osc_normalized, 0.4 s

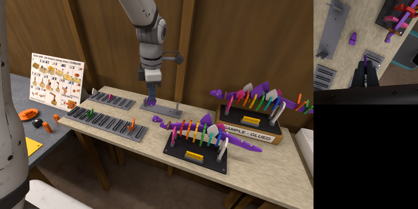R 521 4 160, 0 1 -100, -87 -50 0, 4. Base. Camera 109 -178 471, 74 29 -61, 37 -93 1

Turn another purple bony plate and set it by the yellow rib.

[-0.160, -0.550, 0.091, -0.003, 0.005, -0.397, 1.00, 0.000, 0.000, 0.000]
